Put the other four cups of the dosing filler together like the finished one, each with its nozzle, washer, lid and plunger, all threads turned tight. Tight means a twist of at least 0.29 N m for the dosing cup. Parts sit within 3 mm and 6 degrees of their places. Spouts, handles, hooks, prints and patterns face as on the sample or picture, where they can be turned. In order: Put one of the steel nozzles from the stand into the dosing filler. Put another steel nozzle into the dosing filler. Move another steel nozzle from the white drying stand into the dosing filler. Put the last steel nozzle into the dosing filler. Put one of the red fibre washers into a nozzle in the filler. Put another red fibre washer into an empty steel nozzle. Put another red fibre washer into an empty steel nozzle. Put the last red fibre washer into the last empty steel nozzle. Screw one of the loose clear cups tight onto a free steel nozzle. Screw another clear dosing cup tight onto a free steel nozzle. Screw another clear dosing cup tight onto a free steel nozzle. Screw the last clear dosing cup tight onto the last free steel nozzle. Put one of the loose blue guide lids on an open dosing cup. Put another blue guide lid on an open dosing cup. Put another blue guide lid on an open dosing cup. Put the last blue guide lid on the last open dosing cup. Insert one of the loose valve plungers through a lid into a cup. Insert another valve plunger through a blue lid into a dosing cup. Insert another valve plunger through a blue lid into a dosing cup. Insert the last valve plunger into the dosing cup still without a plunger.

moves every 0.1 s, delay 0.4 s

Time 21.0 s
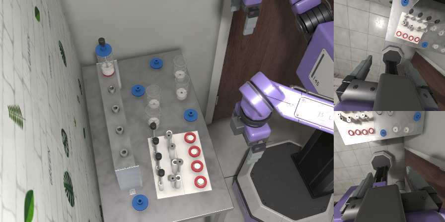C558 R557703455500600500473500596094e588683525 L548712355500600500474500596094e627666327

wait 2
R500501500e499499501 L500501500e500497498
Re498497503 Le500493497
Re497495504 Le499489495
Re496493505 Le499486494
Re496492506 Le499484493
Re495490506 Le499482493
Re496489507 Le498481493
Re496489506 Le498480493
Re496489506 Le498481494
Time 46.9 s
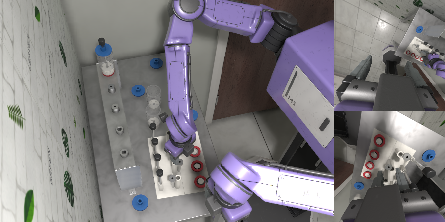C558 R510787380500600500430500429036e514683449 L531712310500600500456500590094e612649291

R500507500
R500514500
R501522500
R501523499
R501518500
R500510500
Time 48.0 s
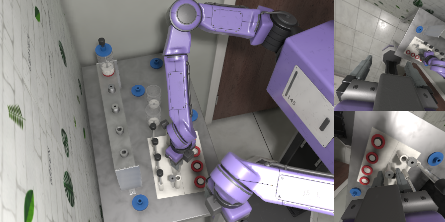C558 R511796380500600500430500429036e512688445 L531712310500600500456500590094e612649291

hold
R500500500
hold
hold
R500493500
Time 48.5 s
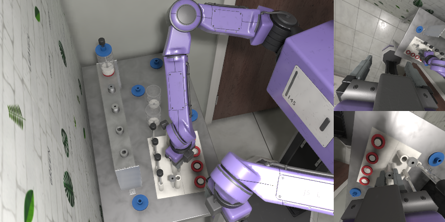C558 R511797380501600500430500429023e512689445 L531712310500600500456500590094e612649291

R500484500e502492507
R500466500e505482512
R500452500e507476516
R499446500e509473517
R496448501e509476517
R486451505e509481519
R474452509e509484521
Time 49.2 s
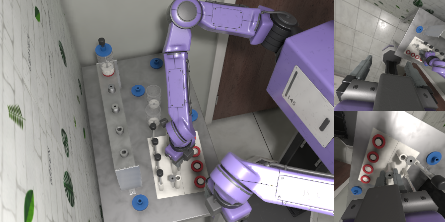C558 R511792380501600500430500429023e513686447 L531712310500600500456500590094e612649291

R462452513e509488523
R455453516e508491521
R450456518e507493517
R447461519e504497512
R443466520
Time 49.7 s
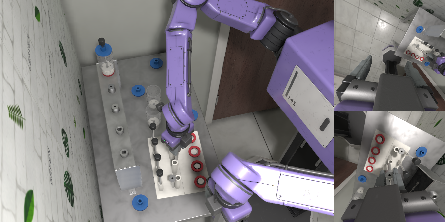C558 R507770382500600500430500429023e517676456 L531712310500600500456500590094e612649291

R440472520
R438480521
R440488521
R451495518
R465500513
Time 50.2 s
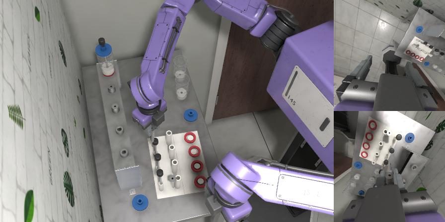C558 R485751390501600500430501429023e519674463 L531712310500600500456500590094e612649291

R481502507
hold
hold
hold
hold
